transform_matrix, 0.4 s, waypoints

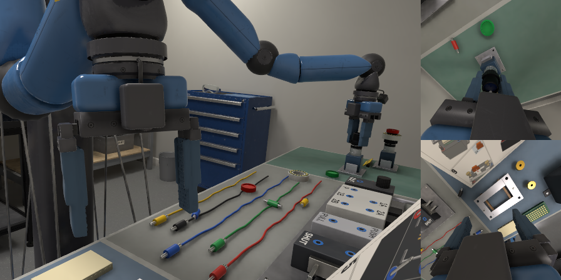R 497 -289 143, 14 -2 -99, -46 -89 -4, 94. L 565 548 103, 0 0 -100, -79 62 0, 38. Base. Camera 701 -483 273, -54 82 -21, 83 56 7
right matrix: 0.878 -0.458 0.140 0.497 -0.460 -0.888 -0.023 -0.289 0.135 -0.044 -0.990 0.143; gripper: 0.094
left matrix: -0.619 -0.785 -0.001 0.565 -0.785 0.619 0.001 0.548 0.000 0.001 -1.000 0.103; gripper: 0.038
base: 0.000 0.000 0.000

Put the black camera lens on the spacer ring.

right matrix: 0.878 -0.458 0.140 0.497 -0.460 -0.888 -0.023 -0.290 0.135 -0.045 -0.990 0.143
left matrix: -0.023 -1.000 -0.001 0.565 -1.000 0.023 0.001 0.548 -0.001 0.001 -1.000 0.103; gripper: 0.049
